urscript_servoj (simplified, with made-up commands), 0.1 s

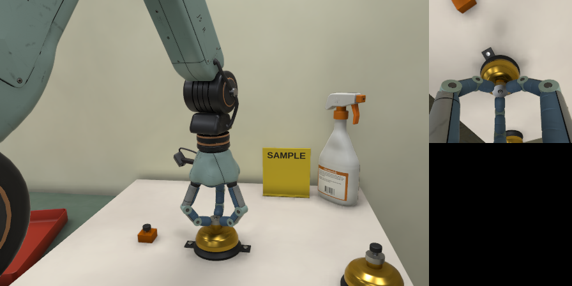R joints -2 18 120 -1 32 39, 392 14 53, 1 0 -100, 80 -59 1, 21, tips 0 -20 131, 17 9 131, -15 7 130. Torso joints 221. Base. Camera -105 -309 362, 81 53 -25, 53 -85 -4
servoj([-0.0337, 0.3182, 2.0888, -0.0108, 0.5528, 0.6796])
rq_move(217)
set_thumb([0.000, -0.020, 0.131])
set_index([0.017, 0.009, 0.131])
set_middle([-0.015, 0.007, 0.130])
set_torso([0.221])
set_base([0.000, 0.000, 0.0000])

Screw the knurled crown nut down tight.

servoj([-0.0334, 0.3186, 2.0881, -0.0025, 0.5563, 1.2045])
rq_move(244)
set_thumb([0.000, -0.015, 0.128])
set_index([0.009, 0.005, 0.126])
set_middle([-0.007, 0.004, 0.125])
